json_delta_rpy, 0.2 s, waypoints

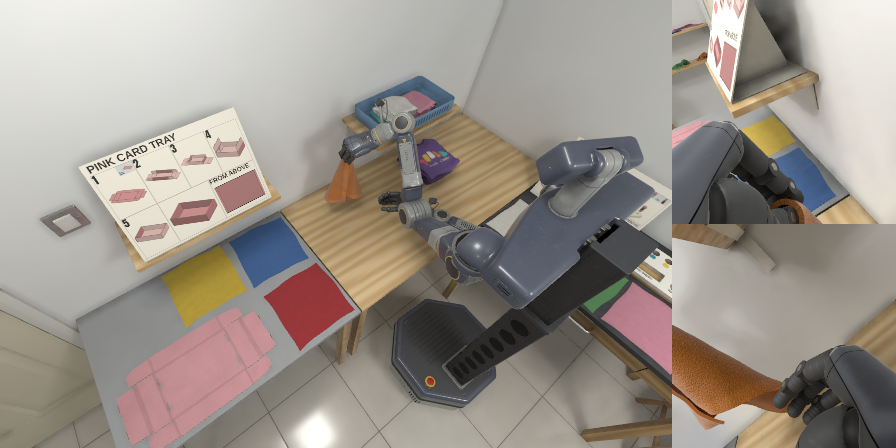R 531 86 145, 44 89 -10, 90 -44 3, 36, tips 15 21 124, 21 72 125, 4 72 125, -13 72 122, -28 75 109. L 652 205 389, 44 13 -89, -14 -97 -21, 0, tips 13 -38 125, 21 -50 126, 4 -50 126, -13 -47 122, -27 -49 110. Base. Camera -64 766 1225, 47 -35 -81, -57 -82 2

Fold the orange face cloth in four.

{"right": {"position": {"x": 0.0, "y": -0.1, "z": 0.0}, "thumb": {"thumb_x": -0.2, "thumb_y": -0.7, "thumb_z": -0.1}, "index": {"index_x": 0.0, "index_y": -0.2, "index_z": 0.0}, "middle": {"middle_x": 0.0, "middle_y": 0.3, "middle_z": 0.6}, "little": {"little_x": -0.4, "little_y": -0.4, "little_z": 0.3}}, "left": {"position": {"x": -0.1, "y": 0.0, "z": 0.1}, "thumb": {"thumb_x": 3.4, "thumb_y": -20.8, "thumb_z": -7.7}, "index": {"index_x": -1.5, "index_y": 12.0, "index_z": -4.7}, "middle": {"middle_x": 0.5, "middle_y": 5.5, "middle_z": -2.7}, "ring": {"ring_x": 0.0, "ring_y": 0.1, "ring_z": 0.0}, "little": {"little_x": 0.1, "little_y": 0.0, "little_z": 0.0}}, "base": {"forward": -0.1, "left": 0.3, "turn_left": 0.0}}
